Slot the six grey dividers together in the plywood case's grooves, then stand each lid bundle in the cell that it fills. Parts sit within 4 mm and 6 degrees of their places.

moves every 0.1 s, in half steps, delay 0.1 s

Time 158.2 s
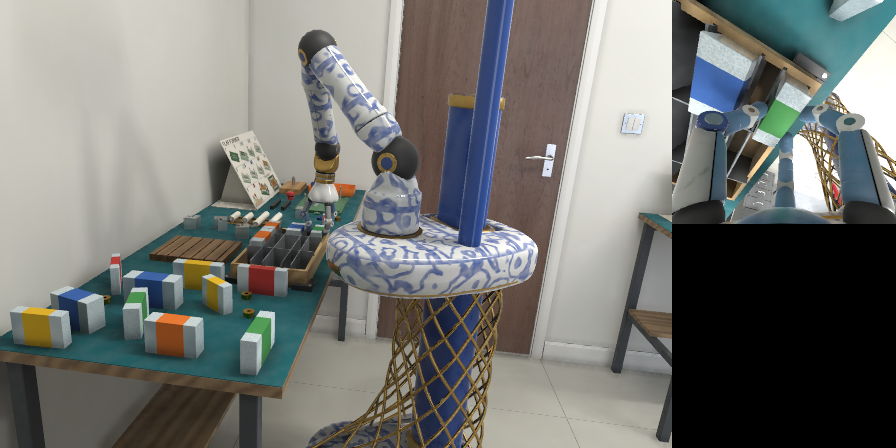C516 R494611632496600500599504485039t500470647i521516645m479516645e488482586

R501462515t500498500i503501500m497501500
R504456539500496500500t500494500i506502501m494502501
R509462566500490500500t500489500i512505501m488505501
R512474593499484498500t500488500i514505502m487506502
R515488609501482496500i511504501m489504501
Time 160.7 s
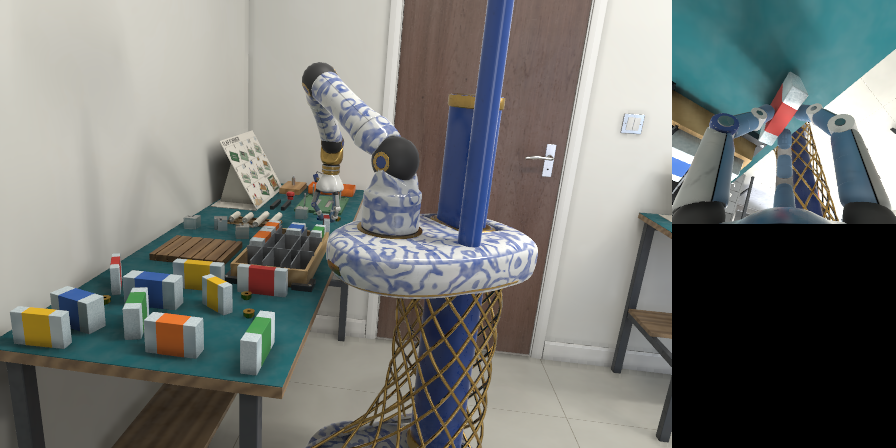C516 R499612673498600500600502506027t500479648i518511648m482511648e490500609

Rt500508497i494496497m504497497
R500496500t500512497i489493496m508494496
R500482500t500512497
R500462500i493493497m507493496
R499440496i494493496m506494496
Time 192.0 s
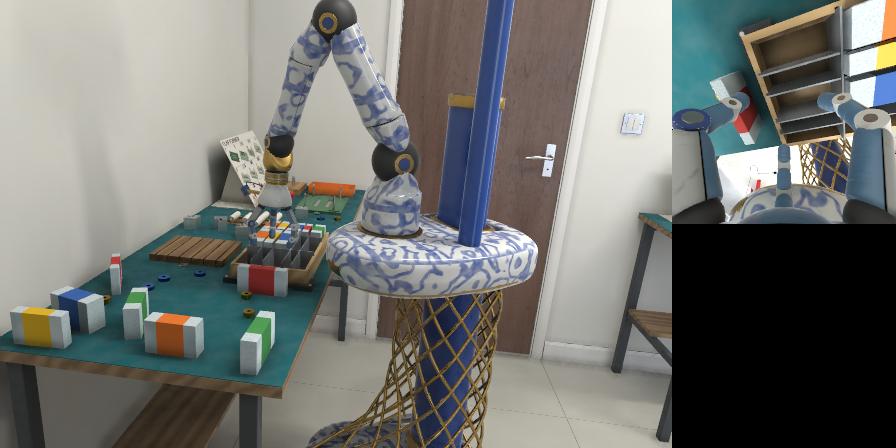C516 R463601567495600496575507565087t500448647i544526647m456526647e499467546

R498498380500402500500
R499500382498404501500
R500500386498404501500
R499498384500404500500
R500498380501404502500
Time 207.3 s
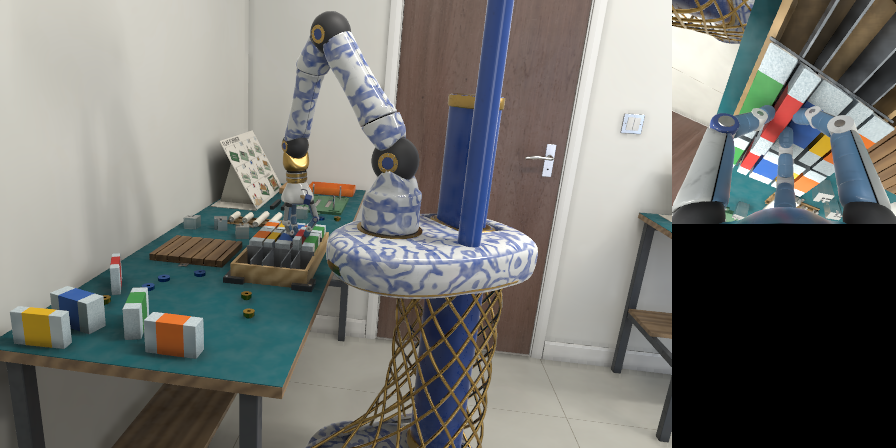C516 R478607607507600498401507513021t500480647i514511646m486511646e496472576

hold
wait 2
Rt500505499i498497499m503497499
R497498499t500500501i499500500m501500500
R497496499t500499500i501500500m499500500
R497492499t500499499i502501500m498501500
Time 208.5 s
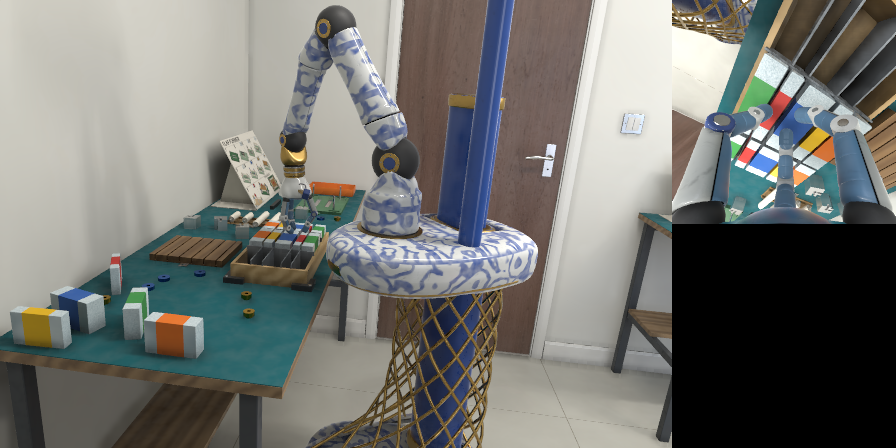C516 R476601601506600499401507510030t500475647i518513646m482513646e499469570

R454496387498468501500t500483500i518509501m482509501
R452500381498462501500t500483500i518509501m482509501
R451500379498460501500t500483500i517509500m483509500
R451500379496456501500i511506500
R451500379496454501500
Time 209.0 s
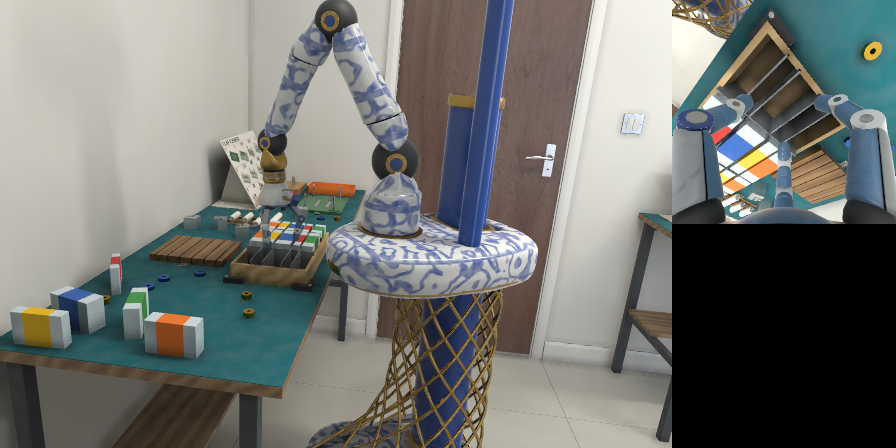C516 R465600572507600500402507480083t500450647i543525647m458524647e499467556

R451500379496452501500e487508448
R449500380497450503500
R451500379497450503500
R451500379499450503500
R451500379499450503500
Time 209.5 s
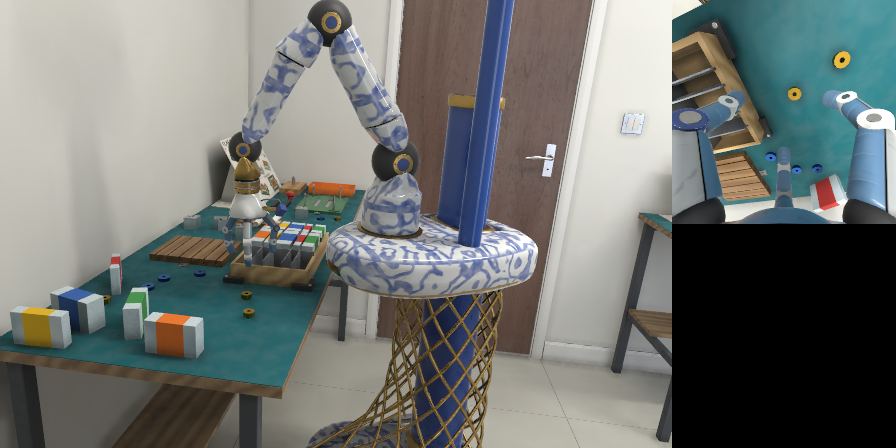C516 R452600537505600502423505437096t500444647i548528647m451528647e494471540

R451500377497450503500
R451500379497452503500
R450500382497454503500
R449500380499458503500
R452500381499462503500
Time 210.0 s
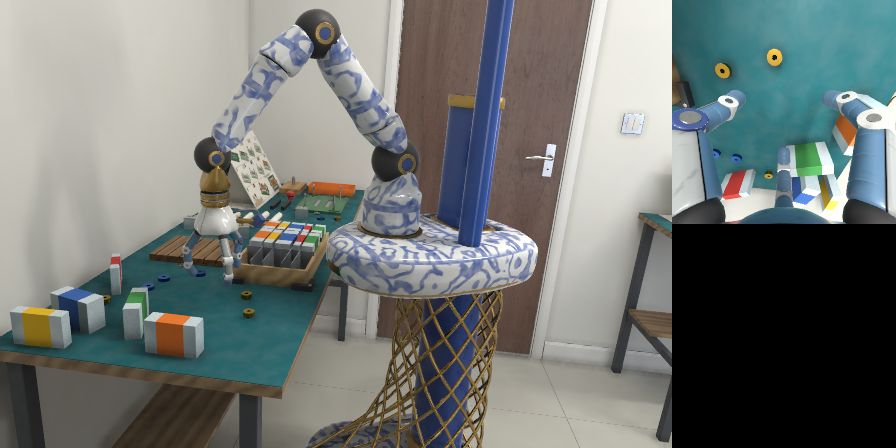C516 R439600505503600503457503410096t500444647i548528647m451528647e487479527

R456500386499466503500
R457502396497472503500
R463506413497478503500
R471512432499484503500
R481518456499492503500
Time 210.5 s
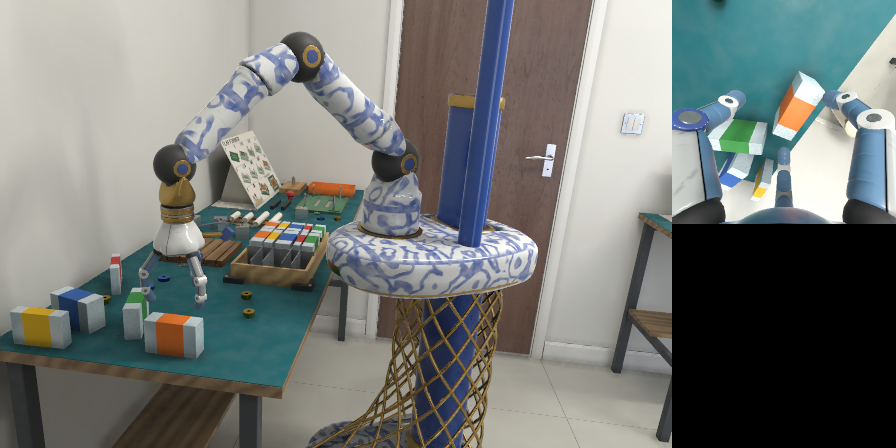C516 R430601480501600502480503402096t500444647i548528647m451528647e481490518

R489522474498496501500
R495514491498498501500
hold
R501500502
hold
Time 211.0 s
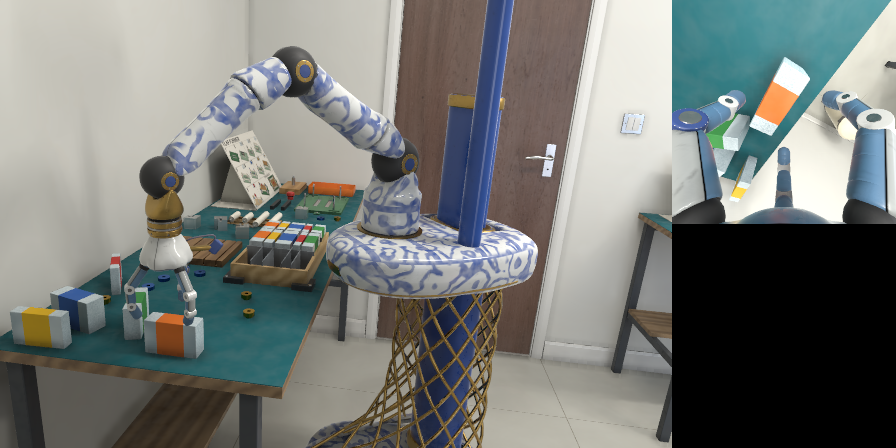C516 R427604473500600502485502401096t500444647i548528647m451528647e479495514

Rt500503500i498499500m502499500
R501506504t500509500i494496500m507496500
R502516506t500512500i490494500m510494500
R502526506t500510500i490494500m510494500
R501530504t500510500i490494500m510494500
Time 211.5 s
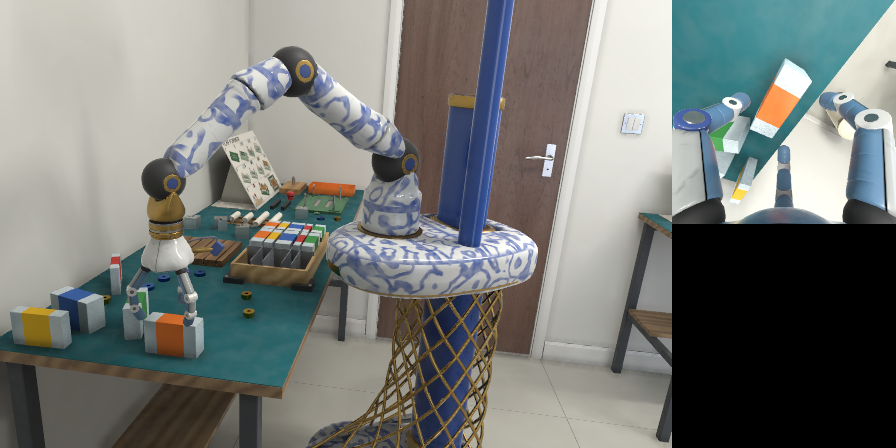C516 R427607474500600502485502401080t500453647i542524647m458524647e478496514

R501526502t500512500i490494500m510494500
R500518500t500512500i489494500m511494500
Rt500512500i489494500m511494500
Rt500503499i496498499m504498499
Rt500506498i495496498m505496498
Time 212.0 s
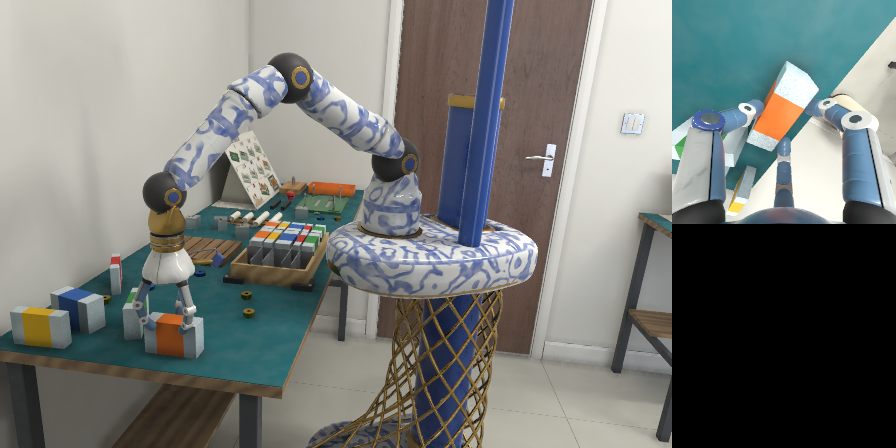C516 R427612474500600502485502401052t500466647i529517647m471517647e477498513

Rt500509496i492494496m508494496
hold
R500496500t500511497i490493497m510493497
R500482500t500511497i493493497m508493497
R501462502i493493497
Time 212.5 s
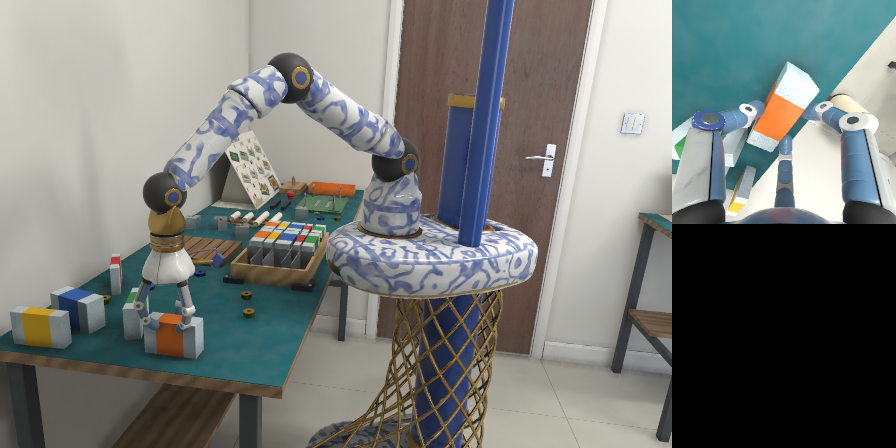C516 R427612474500600502485502401045t500467646i524517645m476517645e477498513

R502438506m505493498
R503424514500502500500
R508420542500512500500
R512426574502524499500
R517448602502536499500
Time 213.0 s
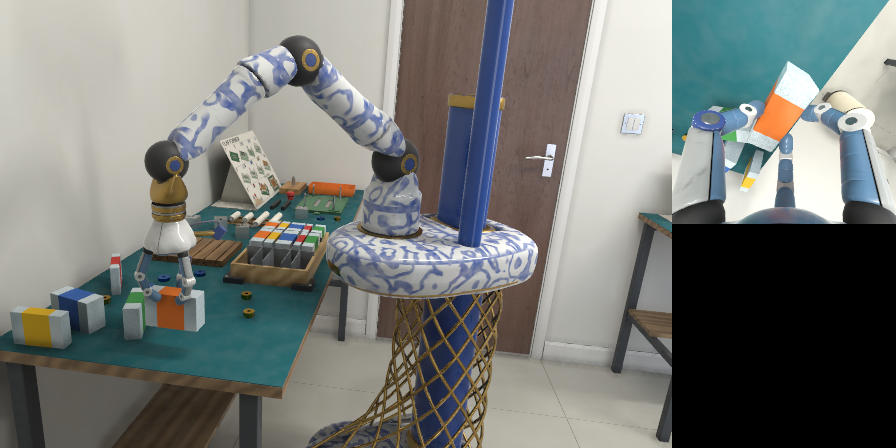C516 R428594480500600501479501402043t500467647i522516645m477516645e484485521

R520472618499544498500
R522488623499550498500
R522496623501556497500
R522498623501560497500
R520500624501562497500
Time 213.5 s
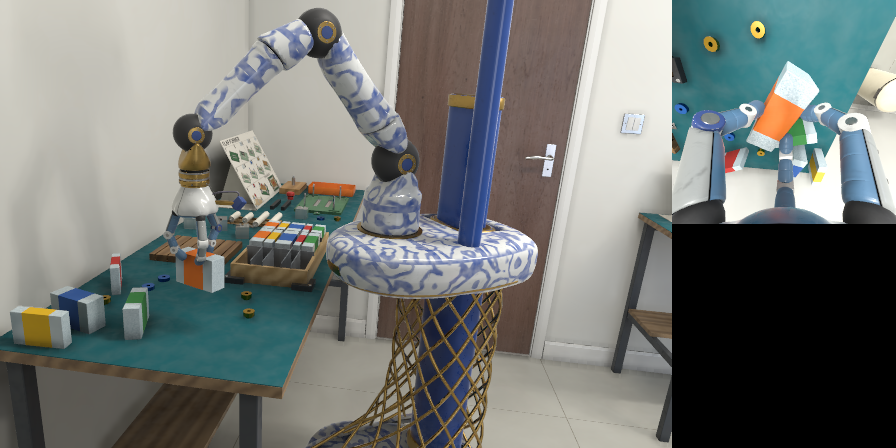C516 R433589510501600501440501420043t500467647i522516645m477516645e492474534

R521498626502562499500
R522498623502562499500
R522498623502562499500
R522500623501562497500
R522500621501558497500
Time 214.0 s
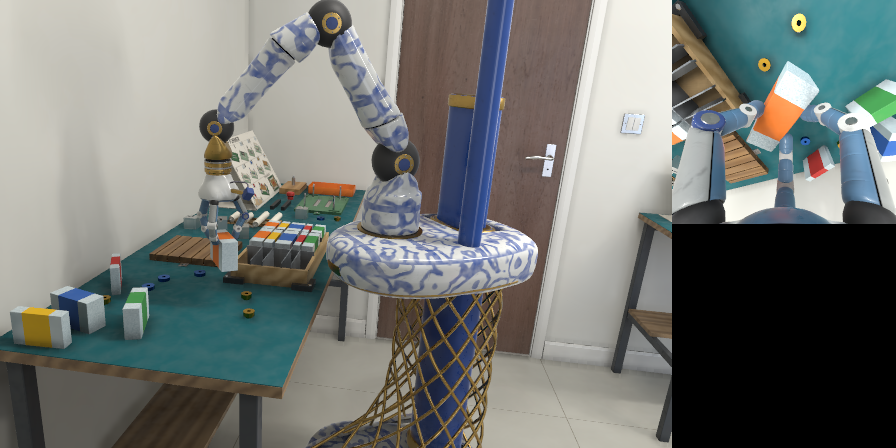C516 R438589540502600500408502460043t500467647i522516645m477516645e495470543

R521500620502552499500
R518498612502546499500
R518500604502538499500
R516502585502528499500
R513506570502520499500
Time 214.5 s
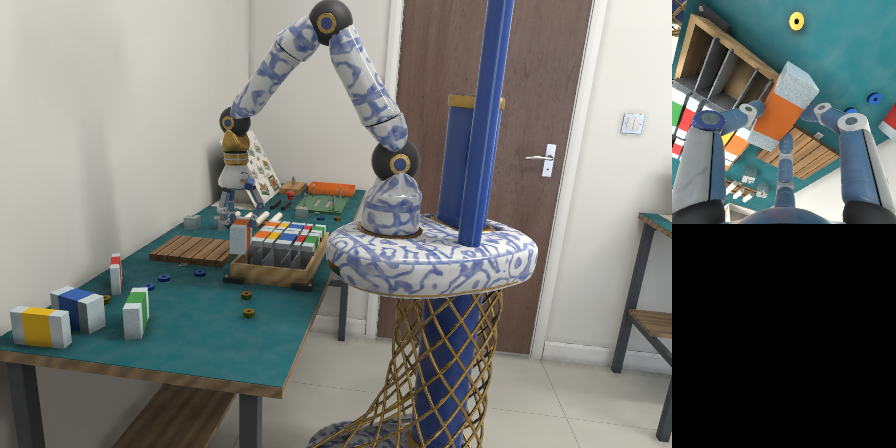C516 R442589570502600499400503504043t500467647i522516645m477516645e496469552

R508510548502512499500
R506514530500506500500
R503510514
hold
R500500500502500499500
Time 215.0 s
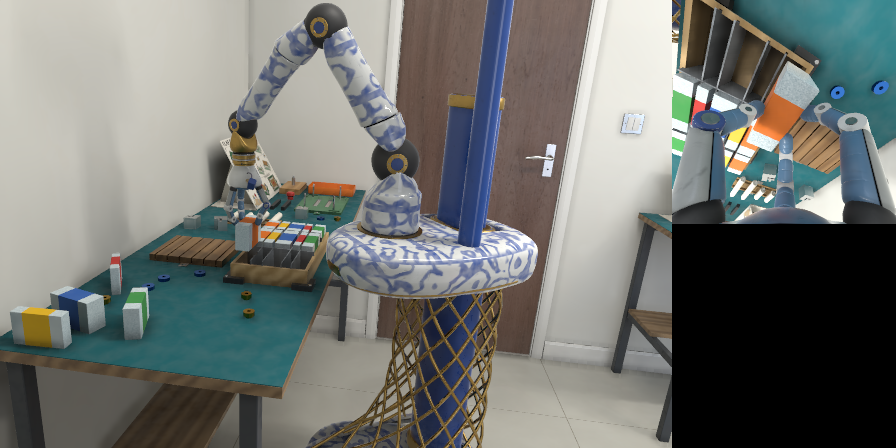C516 R444592582503600499401503515043t500467647i522516645m477516645e493470557

hold
hold
R501502496
R502504493502498499500
R503510495
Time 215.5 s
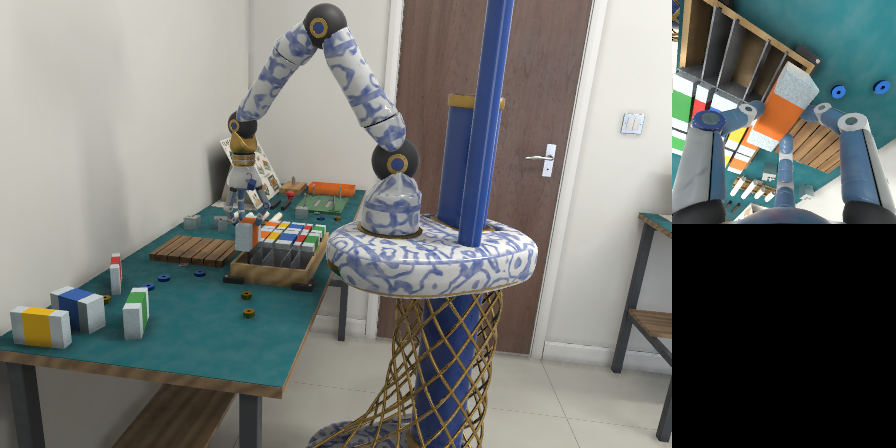C516 R444592581503600500401503515043t500467647i522516645m477516645e493470556

R502516499502500499500
R500520500
R500522500
R500522500
R500526500
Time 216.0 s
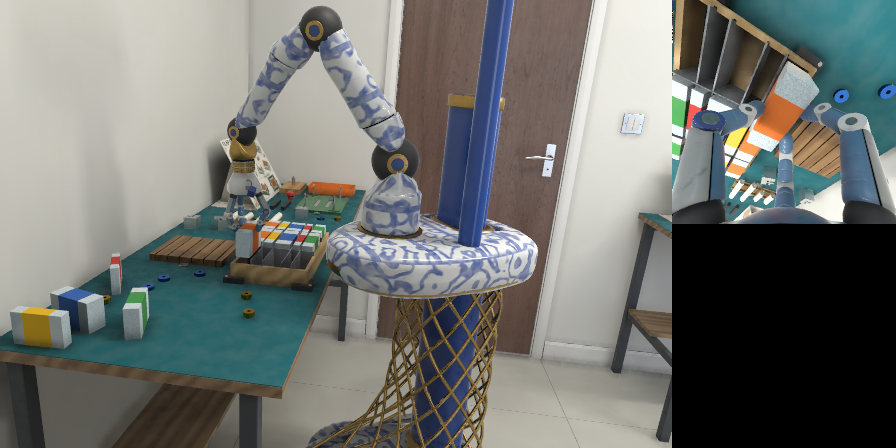C516 R444596581503600501401503514043t500467647i522516645m477516645e490472556

R500530500
R500538500
R500540500
R500538500
R500530500
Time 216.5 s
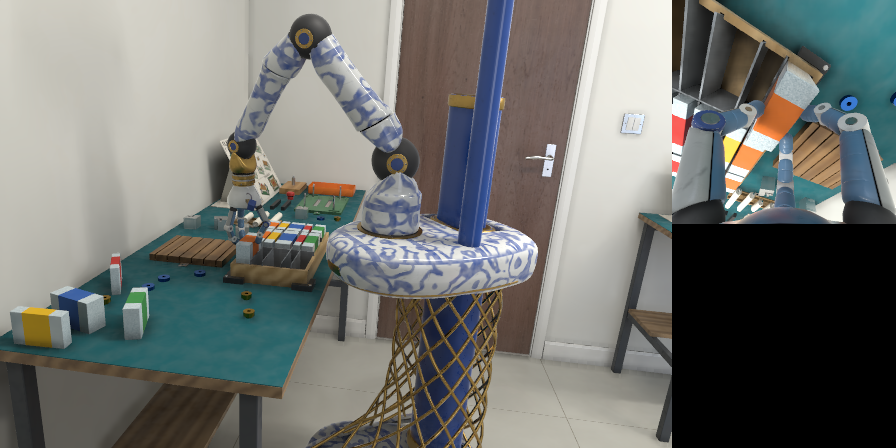C516 R444606581503600501401503514043t500467647i522516645m477516645e483478558

R502522499
R502512499
hold
hold
R498500501t500508498i496495498m504495498
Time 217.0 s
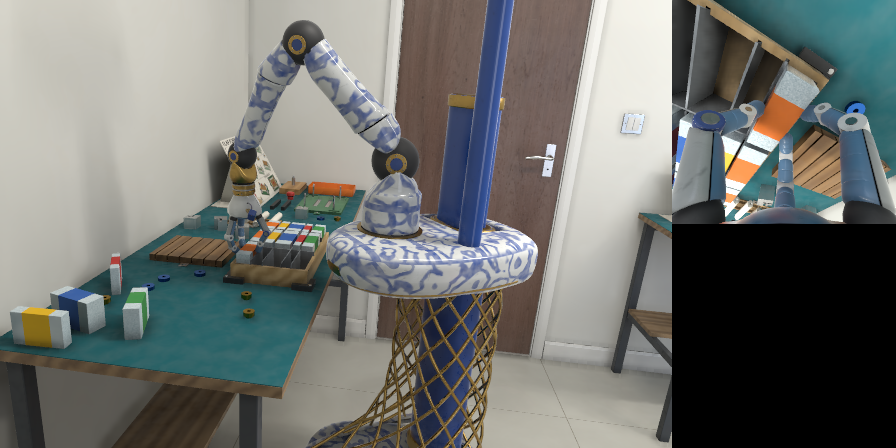C516 R445610581503600501401503514043t500467647i522516645m477516645e481479559

R496500501t500503499i499498499m501498499
R498496501t500499500i501500500m499500500
R500492500t500499500i501501500m499501500
R499478496t500498500i502501500m498501500
R494462489t500498500i503501500m497501500
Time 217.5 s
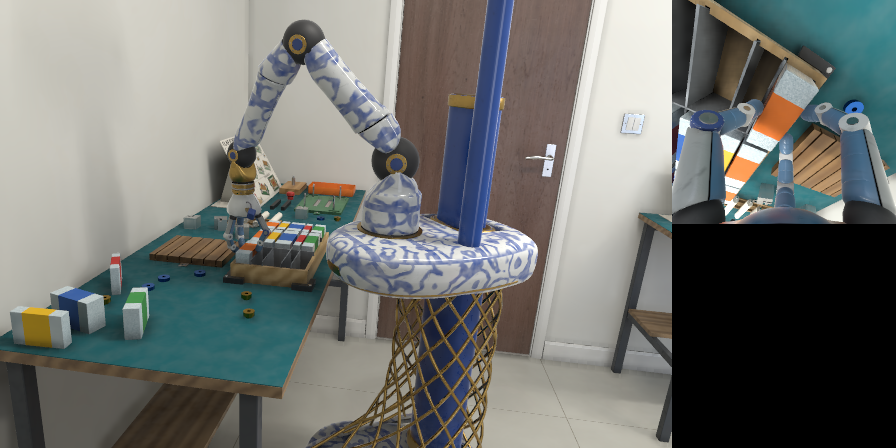C516 R444609581503600501401503515046t500465647i523518645m476517645e482478558

R485454469500494500500t500495500i507503501m493503501
R474456448500490500500t500490500i513505501m487505501
R462470424500484500500t500486500i517507502m483507501
R454484406498480501500t500483500i519508501m482508501e496504451
R451494398498476501500t500485499i516508500m484508500
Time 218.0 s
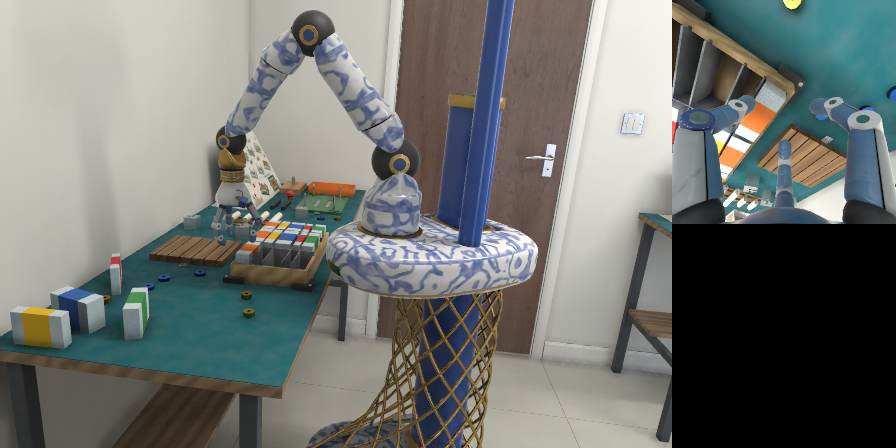C516 R438600568503600501400503506074t500453647i537523647m462523647e487475552

R449498399498476501500t500491500
R452500406498478501500t500496500
R459500415498480501500
R465500427499484503500
R472502442499490503500
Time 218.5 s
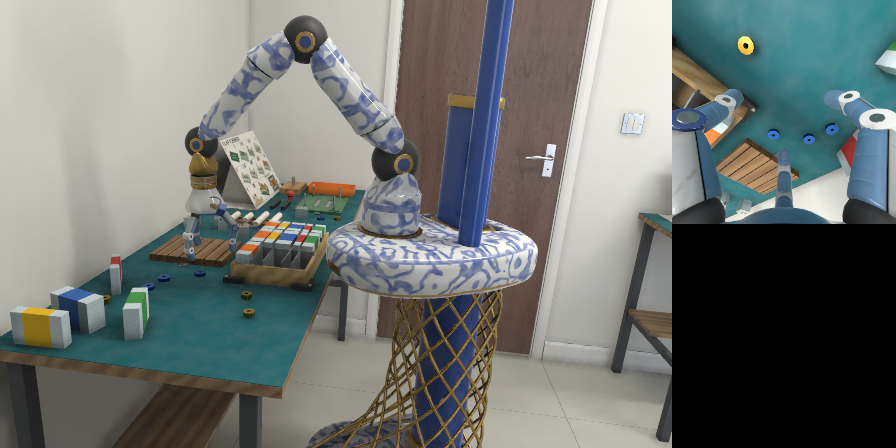C516 R426599541502600501401502485101t500441647i550529646m450529646e482480538

R480506458498494501500
R486508471
R493504485
hold
hold
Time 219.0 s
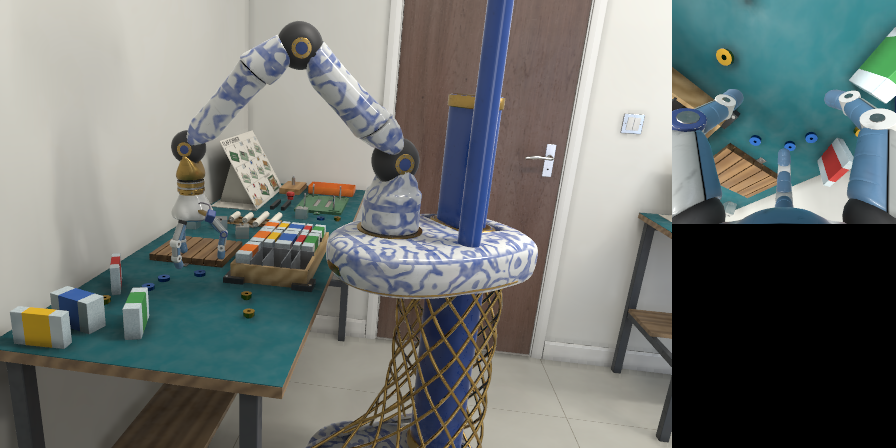C516 R423600534502600500402502482101t500441647i550529646m450530646e481482536

hold
B502501500
B508505500
B516511500
B525516500
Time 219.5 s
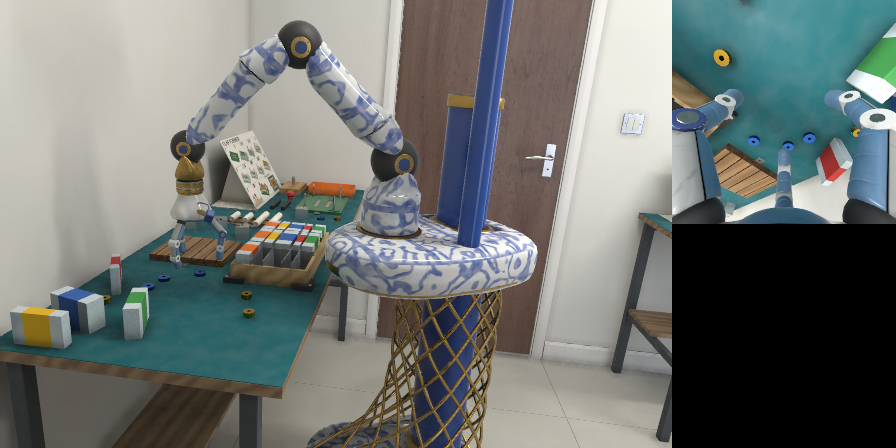C516 R421600531502600500402502482101t500441647i550529646m450530646e479482532

B532521500
B537524500
B539526500
B540526500
B539526500
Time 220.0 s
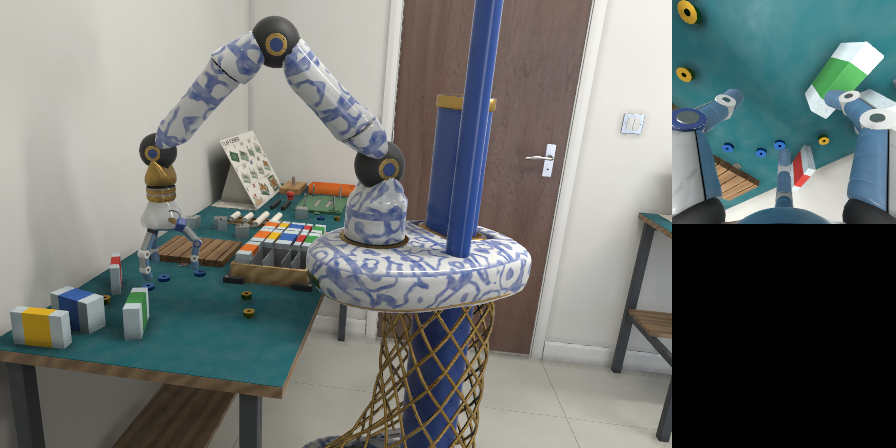C516 R409600512502600500402502482101t500441647i550529646m450530646e467482513

B536524500
R500500500 B531520500
B524515500
B515510500
hold
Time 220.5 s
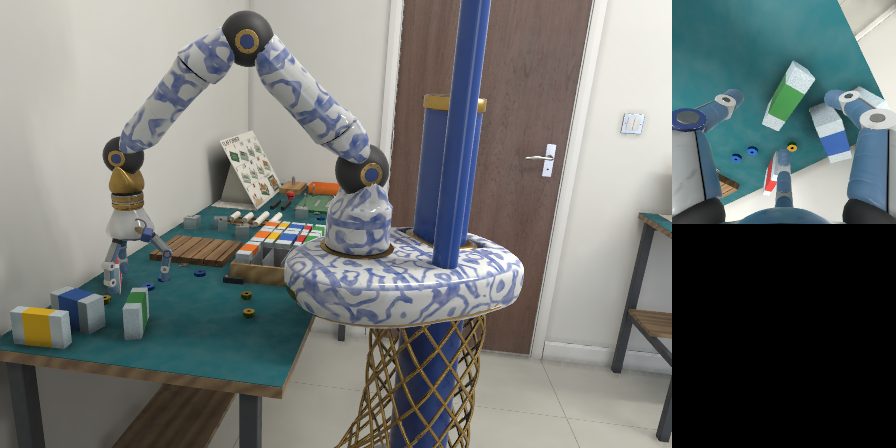C516 R400601497502600500402502482101t500441647i550529646m450530646e459482500

hold
hold
hold
hold
hold
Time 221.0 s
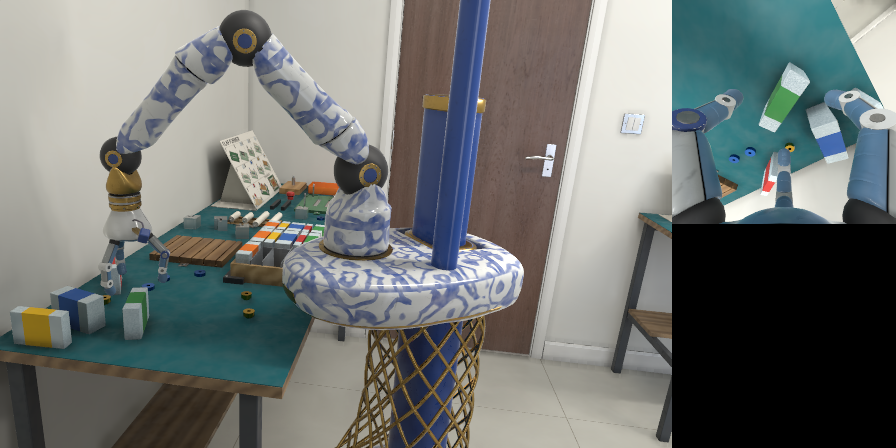C516 R400601497502600500402502482101t500441647i550529646m450530646e458482498

R498512501t500505499i496497500m503498500
R496522501t500510499i492495500m508495500
R494528502t500513500i489493500m511494500
R494528502i489494500m511494500
R496532501i489494500m510494500
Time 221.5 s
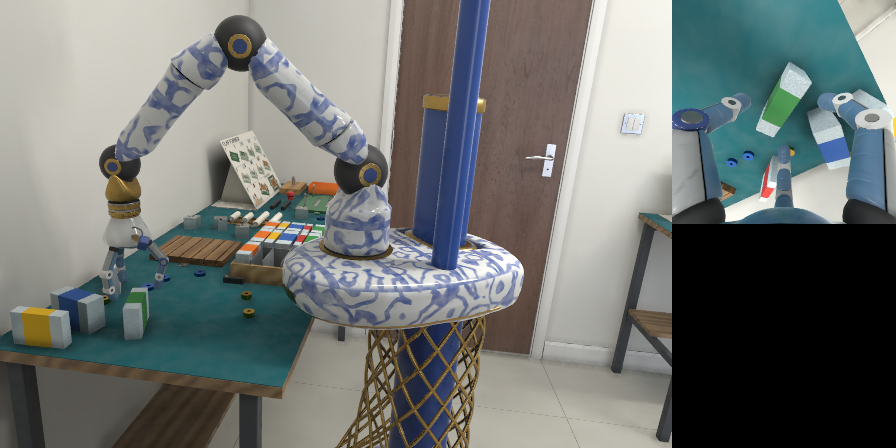C516 R399606497502600500402502482078t500453646i541523646m459524646e455485498

R498532501t500508500i490494500m510494500
R500526500t500511500i490494500m510494500
R500516500t500512500i490494500m510494500
R500508500500498500500t500512500i490494500m510494500
Rt500512500i491495500m510494500
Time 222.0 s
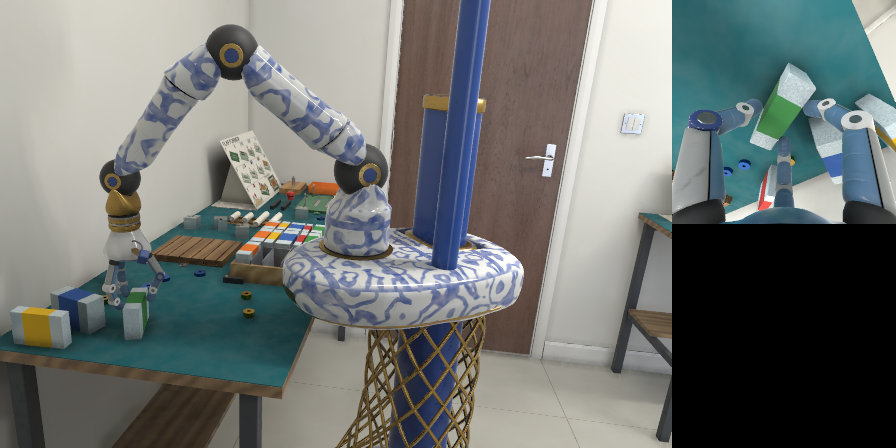C516 R399612497502600500402502482047t500467647i526515646m473516647e452489498

Rt500503499i498498499m503498499
Rt500505498i495496498m505496498
Rt500508496i491493495m508494495
R500496500i491494496m509494496
R500480500t500510497i491494497m509494497
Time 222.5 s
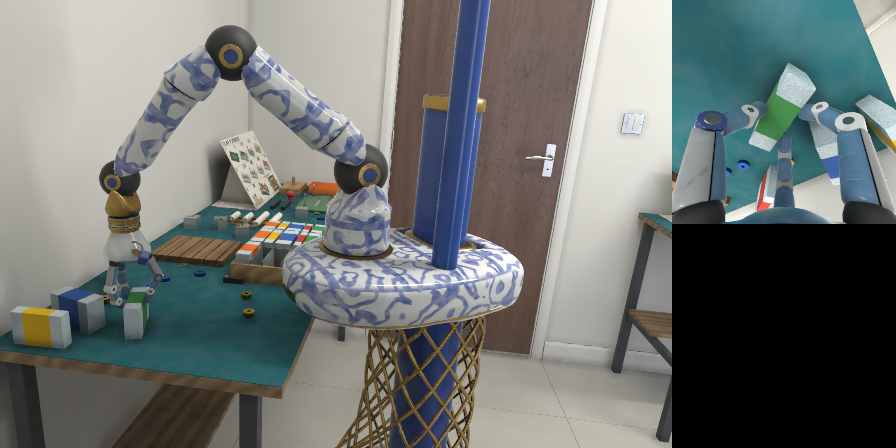C516 R399612497502600500402502481038t500470646i521514645m479514645e452489498

R503460501i494494498m505494498
R506436504i494494498m505494498
R510420511
R530418534500504500500
R556430559499506498500
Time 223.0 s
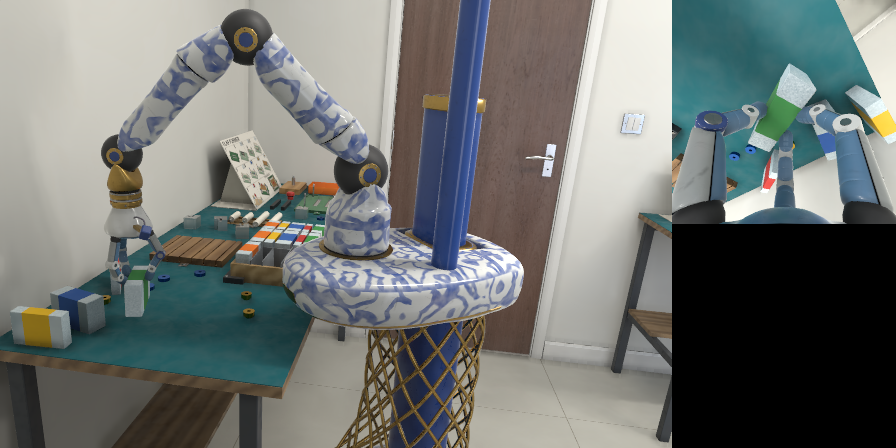C516 R402595500502600500402502482034t500470646i518514645m482513645e462478500

R575452578499508498500
R584476588499510498500
R588492593501512497500
R590498594501512497500
R592500594501512497500
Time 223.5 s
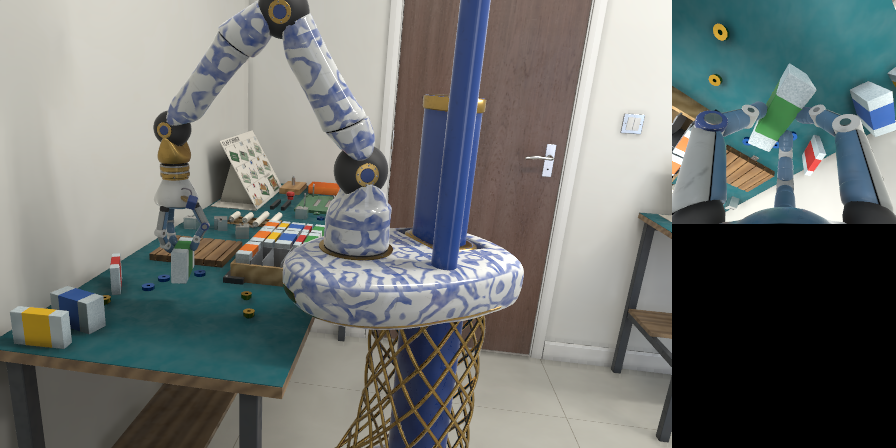C516 R423589523502600500400502491034t500470646i517514645m482513645e477467511

R592500594501512497500
R593500589501512496500
R595500589501514496500
R597500588501514497500
R598500585501514497500
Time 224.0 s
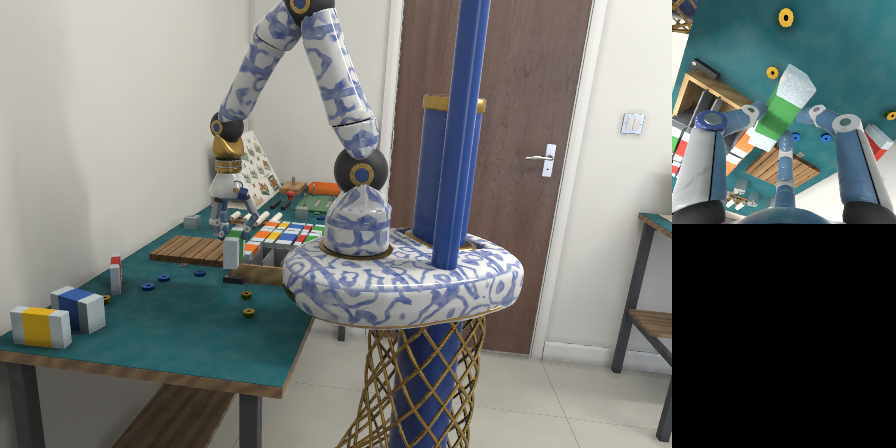C516 R447589547503600499400503503034t500470646i517514645m482513645e488462520

R599500583501512497500
R597500582501512497500i497493498
R595500576501510497500
R588500568501508497500
R574502558501506497500i495494497
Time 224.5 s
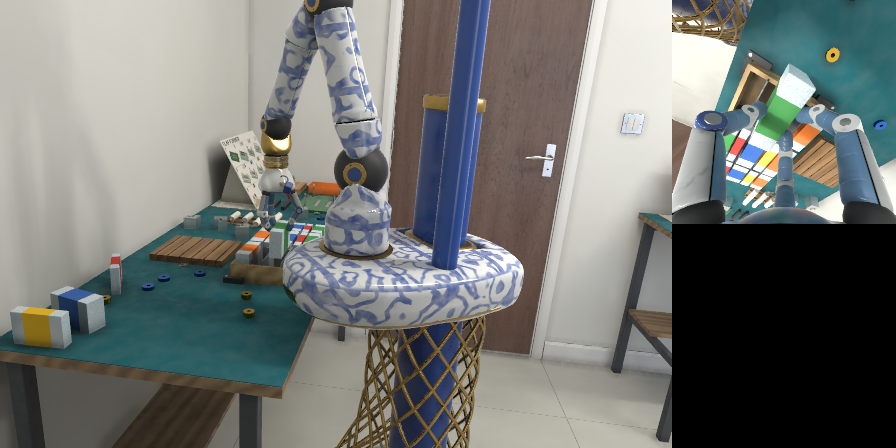C516 R471589567503600499401503512034t500470646i518513645m482513645e496461527

R560506547501504497500
R543514534
R526516521501502497500
R512512511
hold
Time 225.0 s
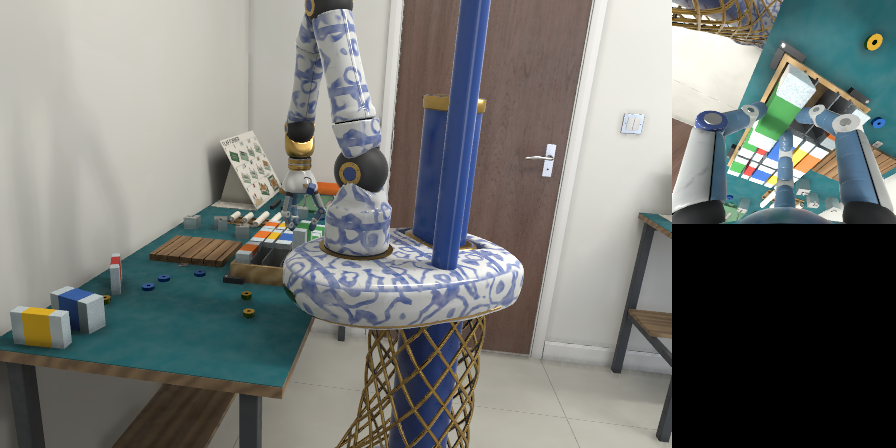C516 R481592575504600499401504515033t500470646i517513645m482513645e495462532

hold
hold
R501502502501500497500
R499504504503500497500
R499510504
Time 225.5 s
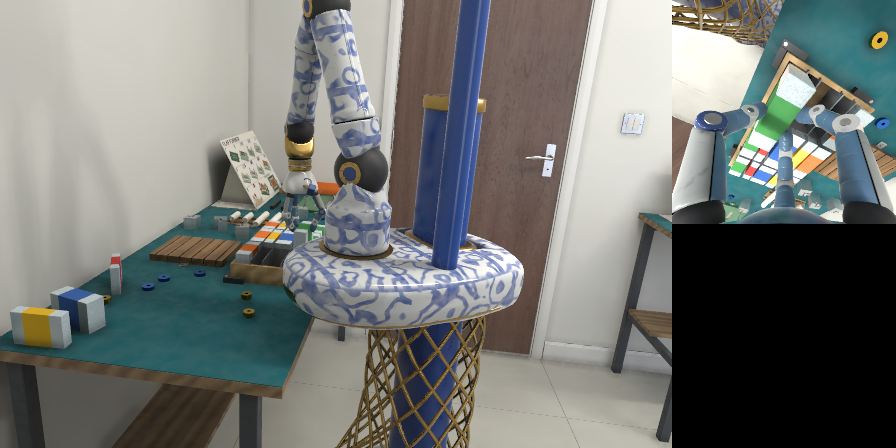C516 R481592576505600500401505515033t500470646i517513645m482513645e494462532

R501516502
R500520500
R500522500
R500524500
R500526500
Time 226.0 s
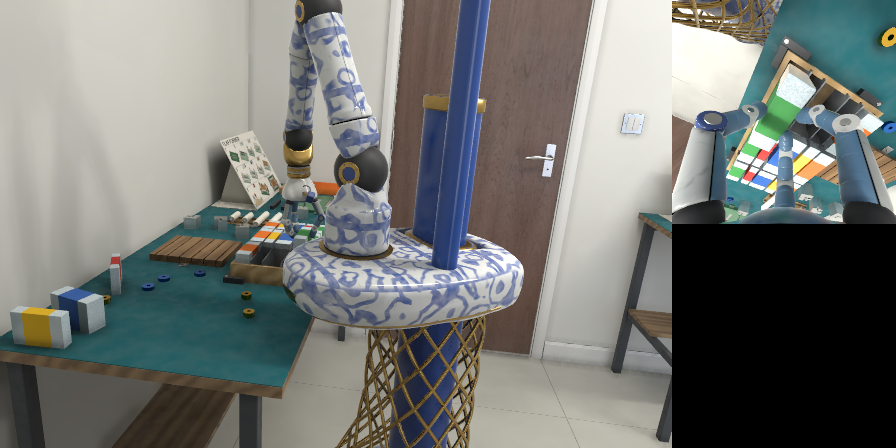C516 R481597576505600500401505515033t500470646i517513645m482513645e490464535

R500530500
R500536500
R500540500
R500538500
R502532499
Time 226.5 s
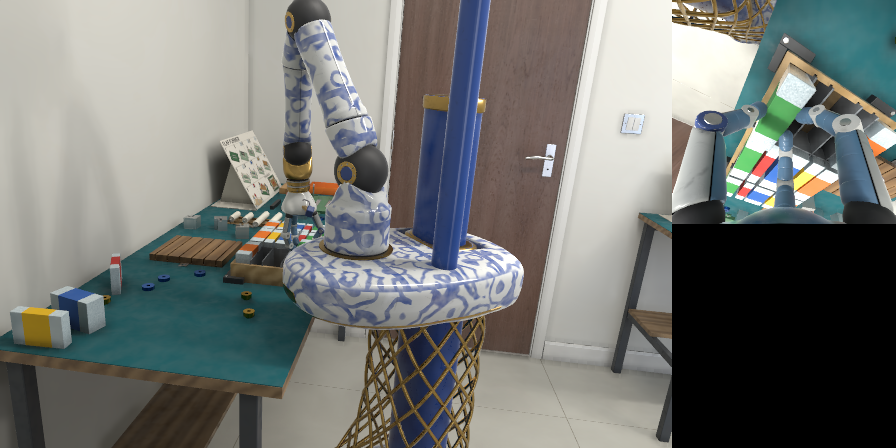C516 R481608576506600500401505515033t500470646i517513644m482513645e483470545

R502522499
R499512498
hold
R500500500
hold
Rt500507498i497496499m503496499
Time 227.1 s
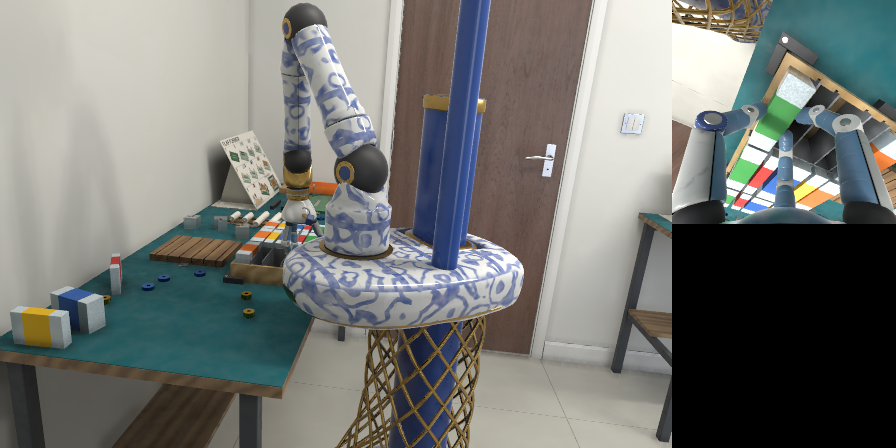C516 R481611576505600501401505515033t500470646i517513644m482513645e482472548

Rt500502499i499499499m501499499
R498500501t500499500i501500500m499500500
R498498501t500499500i501500500m499500500
R497492499t500498500i502501500m498501500
R494476496500498500500t500498500i503501500m497501500
R486460490t500495500i508503501m492504501
R465456476500492500500t500490500i514506502m486506502
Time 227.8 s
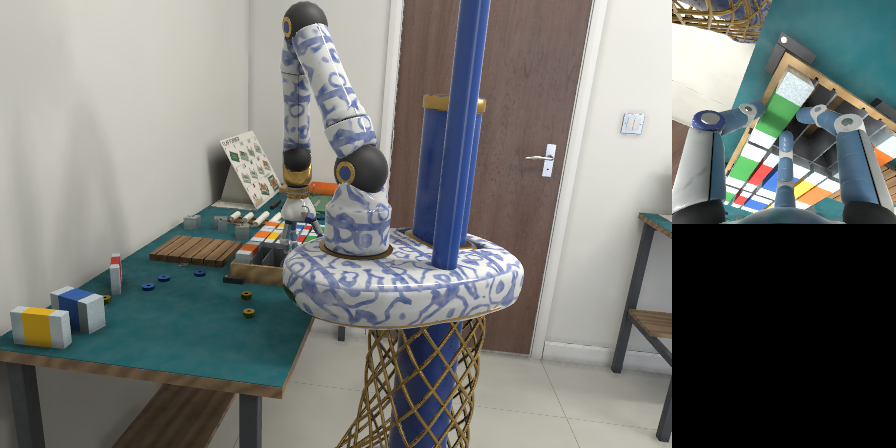C516 R480607576505600501401505514039t500466647i519515644m480515645e483469543

R441460461500486500500t500485500i519508502m482508502
R418474445498480501500t500483500i520510501m480509501
R404488435498474501500t500482500i520510500m481510500
R396498429498468501500t500486500i516508500m485508500
R396500427498466501500t500493500m490505500e461510454
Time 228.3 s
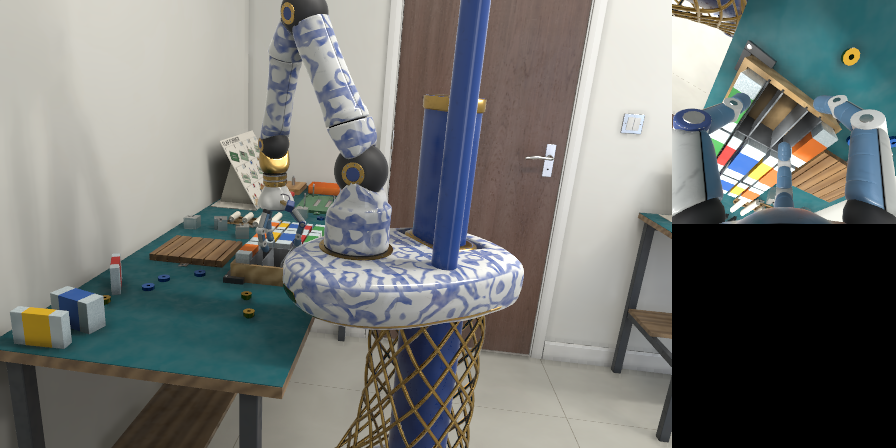C516 R462600563505600501400505497090t500444647i545526647m455526647e480467528

R394500428498462501500
R394500428498460501500
R394502428498458501500
R394502428497458503500
R394500428497458503500
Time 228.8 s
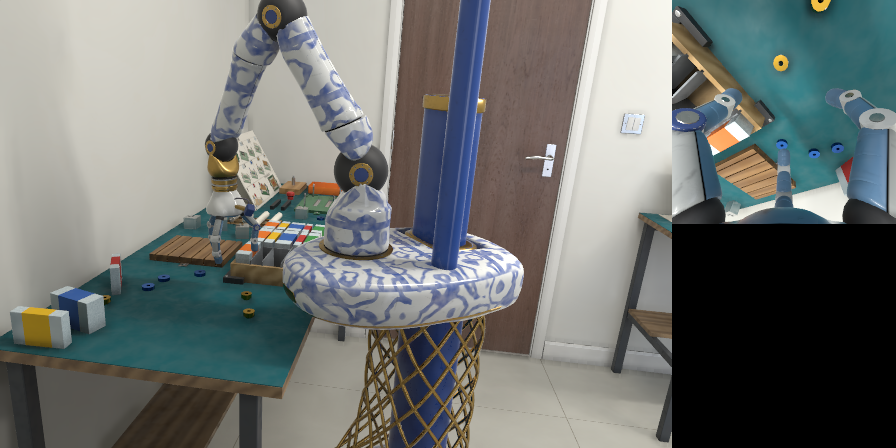C516 R434600543505600502407506463104t500440647i552530647m448530647e470471517

R394500428499456503500
R394500428499456503500
R394500428497458503500
R396502429497460503500
R396502429499462503500
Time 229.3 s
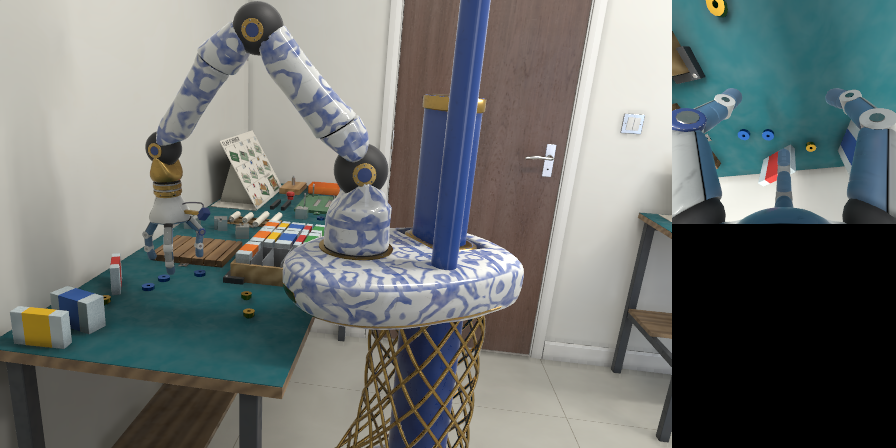C516 R410600525504600502426504433104t500440647i552530647m448530647e461477512

R394500428499462503500
R394500428499466503500
R403502435499472503500
R412502439499476503500
R425506451499482503500
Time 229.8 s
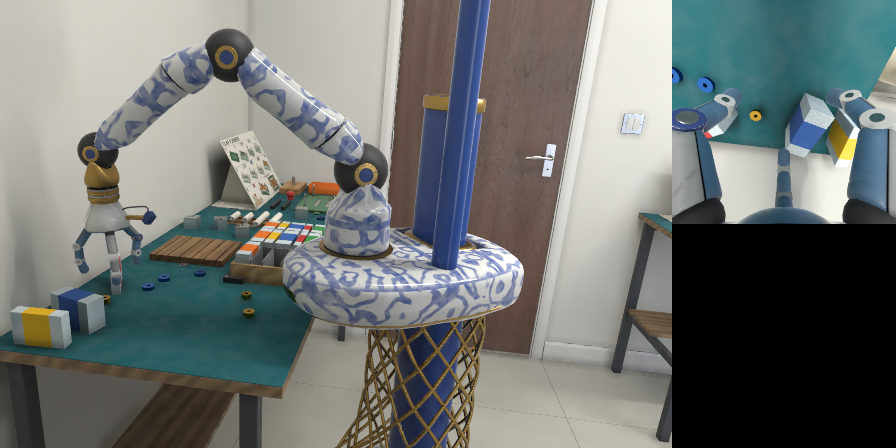C516 R381600505503600503452503412104t500440647i552530647m448530647e446494505

R441512461497486503500
R460520473
R477522487499496503500
R492514494
R497506499
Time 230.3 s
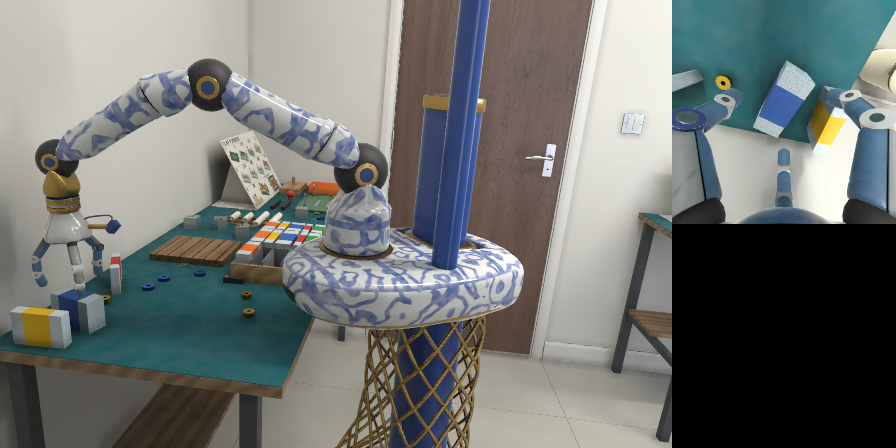C516 R369604497502600502460502408104t500440647i552530647m448530647e441504503

hold
hold
R499506498t500506500i498499500m502499500
R499516496t500511500i493496500m507496500
R499526496t500514500i490494500m510494500
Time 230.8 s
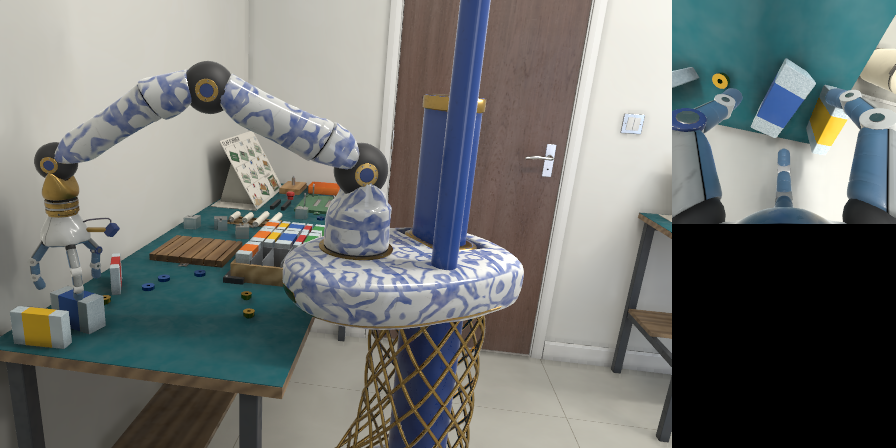C516 R369605497501600502460502408103t500441647i552530647m448530647e440505503

R499530498t500509500i490494500m510494500
R502526499i490494500m510494500
R500518500t500502500i490494500m510494500
Rt500507500i489494500m511494500
Rt500512500i489494500m511494500
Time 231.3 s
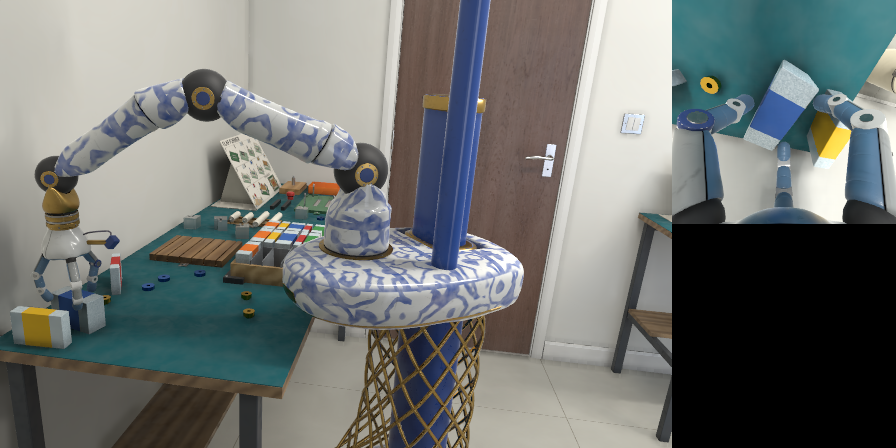C516 R369611496501600502460502408073t500454647i538522647m462522647e439508502

Rt500512500i495498500m505497500
Rt500506500i495497500m505497500
Rt500503499i497497499m504497499
R500498500t500506498i492494497m508494497
R500482500t500510497i489492496m512492496
